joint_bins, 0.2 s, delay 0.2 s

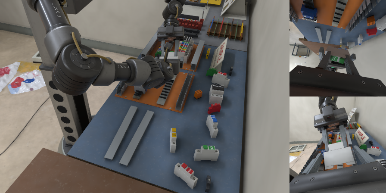R joints 51 47 -84 96 -19 28 36, 480 -104 190, 4 96 -29, 99 0 14, 98. L joints 69 22 -100 101 -20 -9 -121, 477 -82 202, 9 -81 -58, 99 1 14, 44. Torso joints 925. Base. Camera 558 -937 712, -16 73 -66, 98 22 1

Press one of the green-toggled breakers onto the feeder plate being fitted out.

139 137 123 123 116 144 118 228 132 127 125 129 126 126 144 73 127 128 128 128
